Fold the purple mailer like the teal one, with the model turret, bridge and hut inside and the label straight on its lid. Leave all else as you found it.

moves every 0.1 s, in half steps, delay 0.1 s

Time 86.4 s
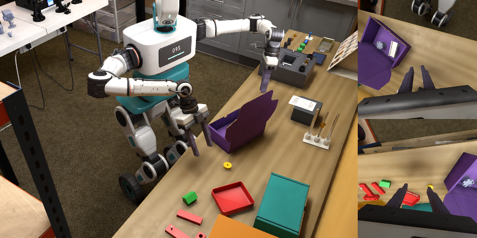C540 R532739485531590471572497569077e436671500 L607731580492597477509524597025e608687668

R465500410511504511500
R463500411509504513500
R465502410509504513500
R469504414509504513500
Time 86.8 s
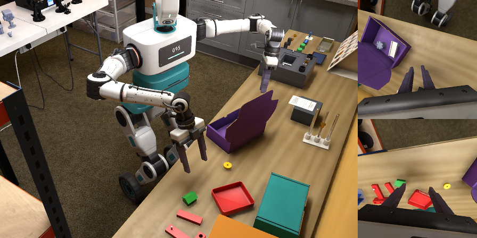C540 R524739465522595478574498567079e436673499 L607731580492597477509524597025e608687668

R472508424509504511500
R482518445507504509500
R491528467505504510500
R497522484502502506500
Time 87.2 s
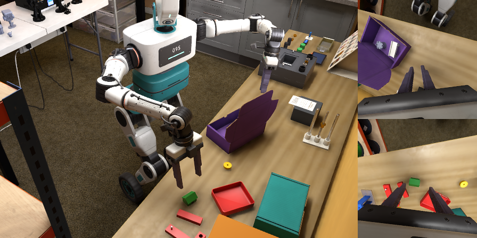C540 R518741449514598486576499565079e445675498 L607731580492597477509524597025e608687668

R500508494
hold
hold
hold
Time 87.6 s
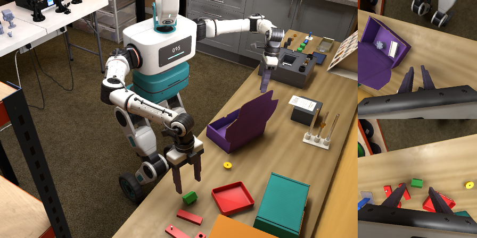C540 R518744447511599487576500564079e448677498 L607731580492597477509524597025e608687668

hold
R500500498
hold
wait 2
R502520494500500500495e508502499
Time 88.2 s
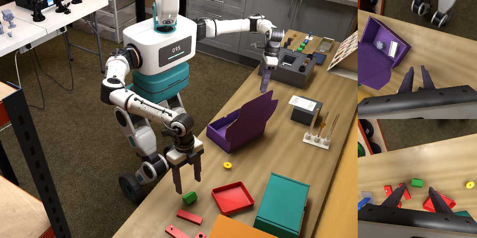C540 R518744447511598487577500564079e448677498 L607731580492597477509524597025e608687668

R505542490
R505552490
R505550490500500500495
R505542492
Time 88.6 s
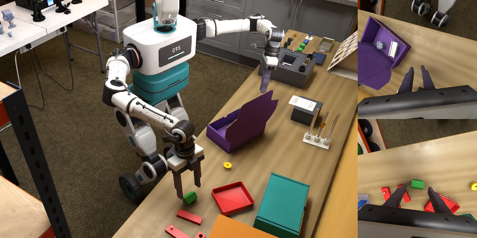C540 R518752445511599487577500564069e451681498 L607731580492597477509524597025e608687668

R504538494500500500495
R504530496
R504522498500500500495
R502512500
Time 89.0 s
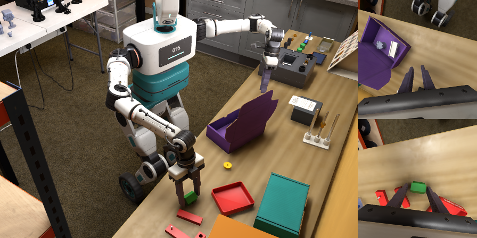C540 R519760443511599487577500564064e453684498 L607731580492597477509524597025e608687668

R500504500498500500495
hold
R500498500500500500495
hold
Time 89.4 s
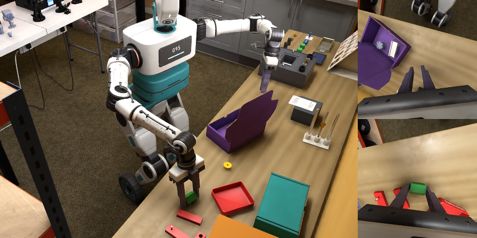C540 R520761443511598486577500564054e453685498 L607731580492597477509524597025e608687668

R500500500500500500495
hold
R500490500
R500462500
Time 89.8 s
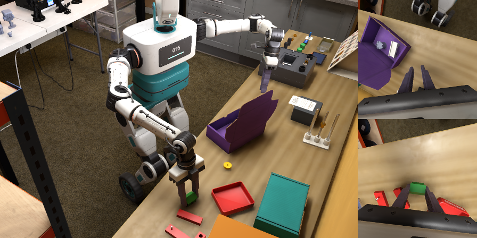C540 R519761443511598486577500564047e453685498 L607731580492597477509524597025e608687668

R502430502500500500495e500466504
R503410508e500456506
R506412524e494456506
R512434553e482462505
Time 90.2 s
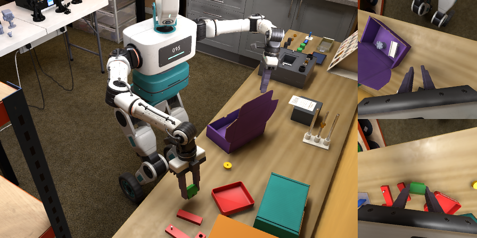C540 R520748444511598486577500564047e452678498 L607731580492597477509524597025e608687668

R518460581e474470504
R524484594e476480504
R524496598e484484503
R524502600e492484505
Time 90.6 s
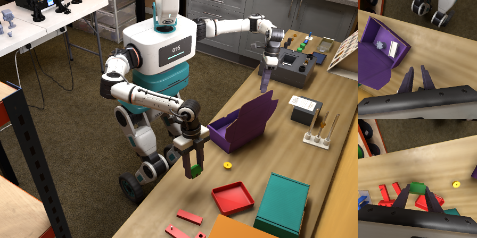C540 R524738459511598486577501564047e448671499 L607731580492597477509524597025e608687668

R524500600
R526500600
R526500600
R526500600
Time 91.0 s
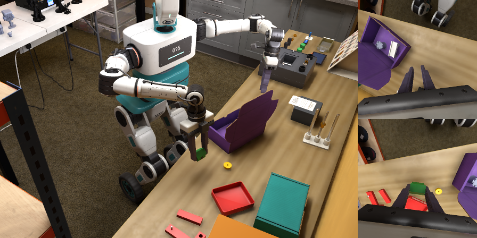C540 R530738484511598486577501564047e448668501 L607731580492597477509524597025e608687668

R526500598e529480510
R532500598
R540500595
R549502590
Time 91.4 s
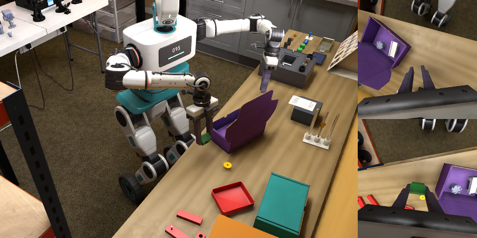C540 R535738503511598486577501564047e454665502 L607731580492597477509524597025e608687668

R557502586e570486525
R561500581e575486530
R562502579e575492534
R564512577e577502538
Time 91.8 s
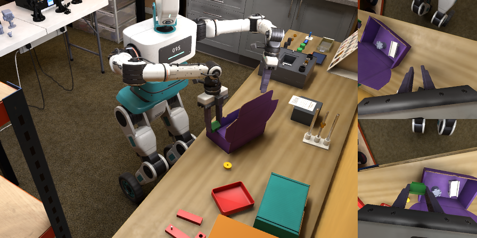C540 R547738522510598486577501564047e470662508 L607731580492597477509524597025e608687668

R559530564e569512535
R543556537e550526520
R525576512e533538505
R514574497e518538497
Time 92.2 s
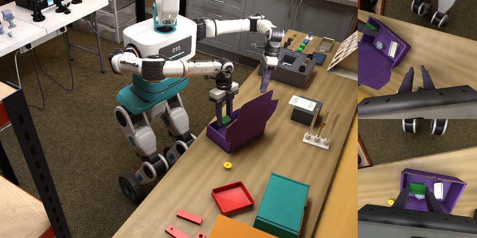C540 R559745535510599486577501564047e485664515 L607731580492597477509524597025e608687668

R509562493e512530497
R506546494
R504530494500500500515
R502514496
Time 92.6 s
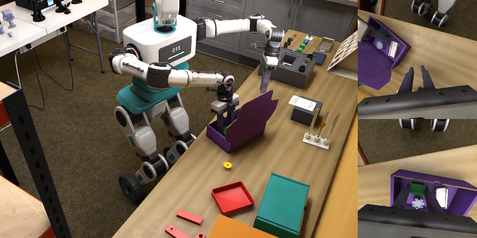C540 R562759535511599487577500564047e488671515 L607731580492597477509524597025e608687668

hold
hold
hold
hold
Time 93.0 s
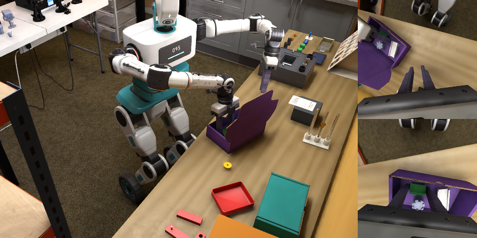C540 R562761534510599487577500564062e489673514 L607731580492597477509524597025e608687668

hold
hold
R500468500 L500498494502492502500
R498436500500498500500 L501496490504486506500
R494416496500494500500 L501494488504484506500
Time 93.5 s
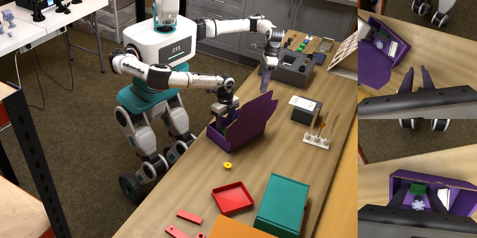C540 R562758534511599487577500564062e488671514 L607731579492597477506523597025e608687667

R489414491502488500500e469460494 L501494488504482506500
R479434486504478500500 L501496488504482506500
R470462480506468500500 L503496490504482506500
R466482477506464500500 L503496488504484506500
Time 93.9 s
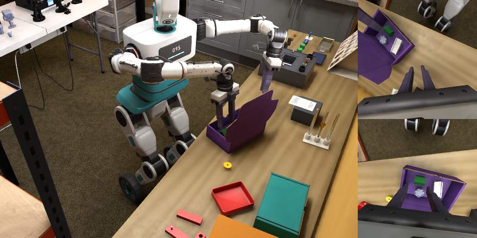C540 R560741532513599489570499572062e482664513 L608730577491597479492520598025e608685662

R466488475506464498500 L503494486505484508500
R466492477504464496500 L503494486505482508500
R466492477504464496500 L505494488504482506500
R466492477504464496500 L507494485504484504500
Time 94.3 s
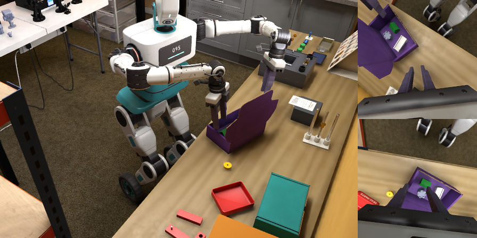C540 R551738527517598498544494589062e466667504 L608729574488598482477515596025e608684657

R468492476504462496468e448510482 L511494483504482504505
R470492474504462496500 L513494483506482506500
R472490470502464494500 L515492483506484506500
R475492466502464494500 L518492478504484506500
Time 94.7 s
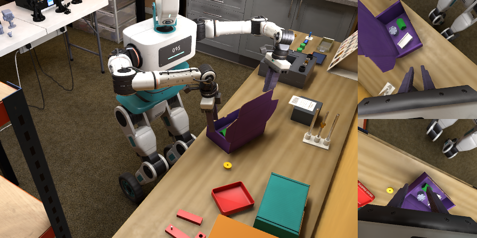C540 R545736522520598505521491597062e458669501 L610727571486598484466510593025e608683652

R479490462501464492500 L520494474504482504500
R482488455501464492500 L520496472506482504500
R486488453501464492500 L520494468506484504500
R490490453501464490500 L519494464504484504500
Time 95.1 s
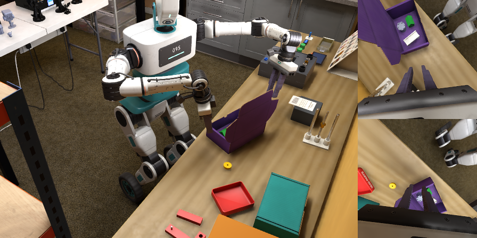C540 R540733513524596512493489599030e449674499 L614726565484598486453505588030e607682644

R494490454501466488500 L519498464504484504500
R505490456499466488500 L515500467504488502500
R515494459499464488500e514508499 L513500467504490502500
R529496464499464488500e530504502 L512500471502490502500
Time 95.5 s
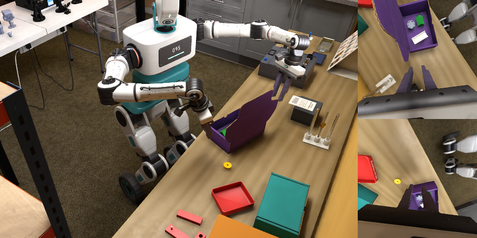C540 R539731503528594520467490594030e446678498 L618725558483598488444500583030e604680633

R538500467499466486500 L510500475502492502500
R540500473497470488500 L508500479502494500500
R534500477497476488500 L505500484502496500500
R521500488499486492500 L503500492
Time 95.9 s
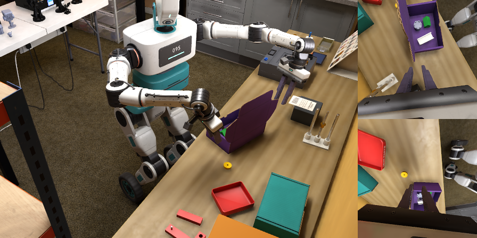C540 R546731496530591527443494582030e454680498 L620725552482598490439497579030e600678624

R508500495 L502500498500498500500
R502500498498500500500
R500500500
R500500502 L498500498
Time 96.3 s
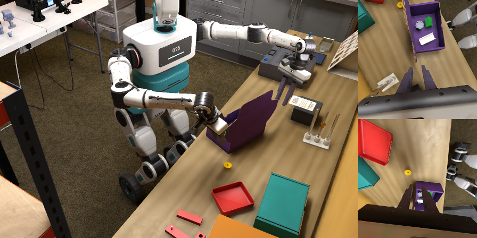C540 R549731494531591529438497578030e457681499 L621725551482598490438497578030e599678622

R509502507 L491502491
R517504515 L481506483
R520506519 L476508482
R520506519500500500470 L476506482500502500470
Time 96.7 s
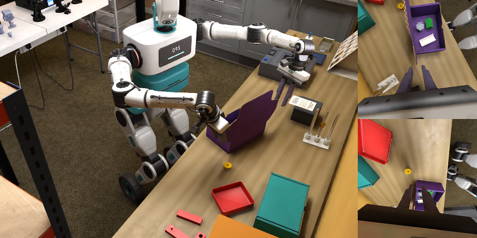C540 R551731496531591528438497578030e459681499 L618726549482598490438497578030e598679621

R521506516 L474504480
R521506516 L476506482
R513504509 L487504489
hold
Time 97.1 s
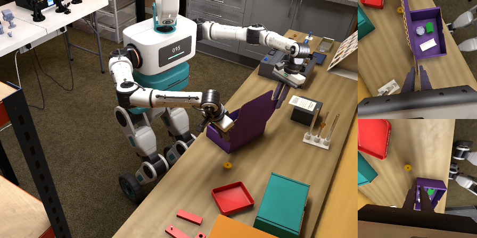C540 R555733500531591528438497578003e462681500 L613727545482598490438497579003e597679619

hold
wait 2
R499500508498516498500 L492500503498484498500
R495500514496530496500e455488491 L487500507496470496500
R493502519494536496500e451482494 L483500509494466496500
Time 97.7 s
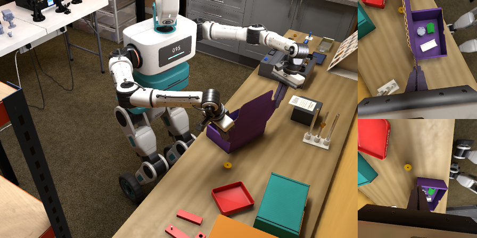C540 R555733500533591526442498581002e460681499 L613727545483598489434498575002e599679621

R493502519496536496500 L483502509494464496500
R493502519496536494500 L483502507494464498500
R495502518496536494500 L483502507494464498500
R498502520496534494500 L483502507494464498500
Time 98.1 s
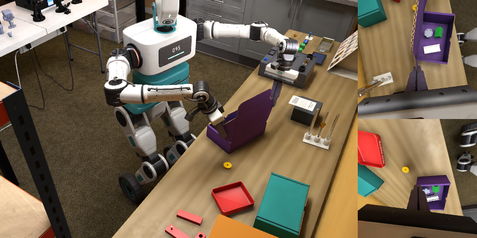C540 R553733503541590512466503594002e450678498 L610727548491598480417503555002e604681633

R498504520498534494500 L483502507494464498500
R498504520498536494500 L482502505494464498500
R500504520498536494500e496478504 L482502505492464499500
R500504520498534494500 L482502503492464499500
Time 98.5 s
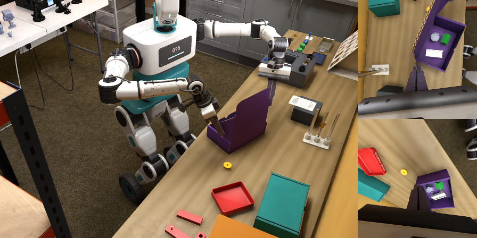C540 R552733507547588497493507599002e446676498 L607728550499597474405507531002e606681640

R500504520498534494500 L482502503492466501500
R501504518497534492500 L484504503492466501500e501490518
R501504518497534492500 L484504503490464501500e501492516
R503504518497534492500 L484504501490464501500
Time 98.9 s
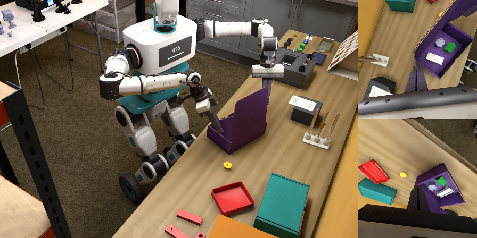C540 R552734510549585482520509598002e448672499 L604729551507595469400509504002e607680645

R503506518499536492500 L484504501490464501500
R505504516499536490500 L484504499490466501500
R505504516499534490500 L486502499490466501500
R505504516499534490500 L486504499490466501500
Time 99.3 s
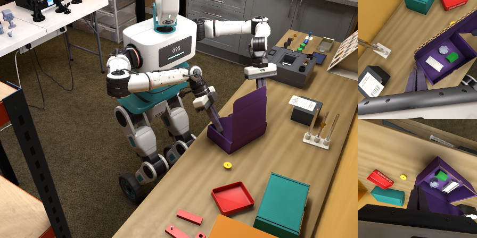C540 R553735514548582468546508589002e455670501 L601729551516592466403508476002e607680646

R507506513499534490500e549490514 L486504499490466501500
R507506513499534490500 L488504497490466503500
R507506511501534490500 L488504497488466503500
R507506511499534488500 L488504497488466501500
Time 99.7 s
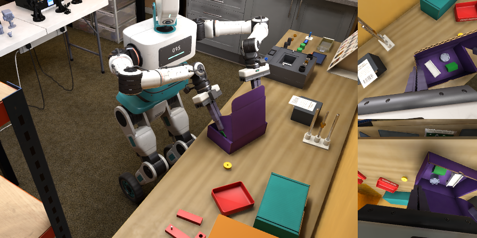C540 R554736517544578455568504574002e465669503 L598730551524590464413504452002e607680645

R507508511497532486500 L488506497484468499500
R503512510489522483500 L490512505479476492500
R497518508480512479500 L491516511475488484500
R492520507474504480500e537514515 L493520513472496478500
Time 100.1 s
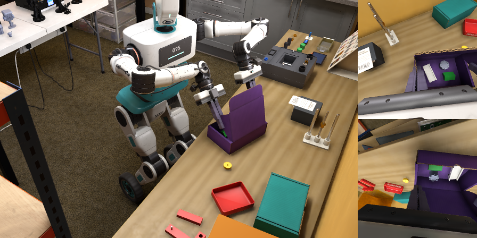C540 R556737520542571443582498557002e476671507 L595732551534585459425498434002e607681644

R492522505472500480500e539516517 L495522512474500476500
R492522503471496482500e539526517 L495522512476504476500
R492522501473496484500e537528517 L497520512478504476515
R494518500483498489500 L499512508487502485500
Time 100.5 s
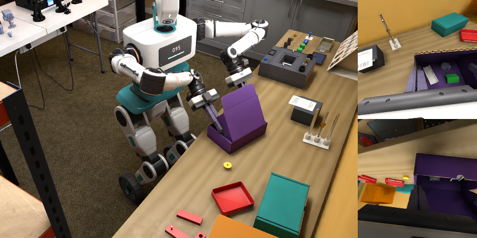C540 R554742521553547430580497559002e486676511 L593737554547566441424497435002e608689652

R498514500494500496500 L498500504
L487482517504500504500
L473464536513500511500e499460512
R498510500 L478450554517498517500
